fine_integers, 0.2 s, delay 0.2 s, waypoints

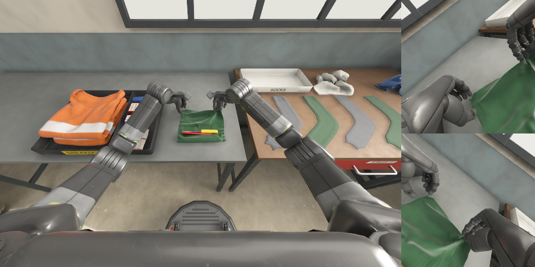R 601 -83 61, 1 11 -99, 98 21 3, 0, tips 14 48 121, 22 54 126, 3 54 125, -13 48 122, -28 50 110. L 615 100 48, 2 -11 -99, -98 20 -5, 30, tips 15 -25 124, 21 -69 125, 4 -70 125, -13 -70 122, -27 -72 109. Base. Head 0 52. Camera 92 0 562, 57 0 -82, 0 -100 0
60092,-8251,6114,-19341,-23877,-1438,0,1399,4806,12057,2230,5401,12582,265,5430,12471,-1259,4786,12167,-2798,4953,10964,61514,9975,4754,19471,-23945,1549,2979,1497,-2459,12440,2118,-6921,12539,435,-6956,12497,-1269,-6961,12157,-2710,-7198,10885,0,0,0,17,9079

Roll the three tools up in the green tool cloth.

60098,-8421,6115,-19261,-23776,-1631,0,2123,8017,9876,1846,2760,11191,470,4165,11833,-1259,4779,12167,-2777,5046,10964,61516,8996,4547,19558,-24081,1515,3025,1513,-2427,12438,2115,-6946,12538,438,-6981,12495,-1266,-6984,12155,-2702,-7233,10884,-5,-1,0,14,9079
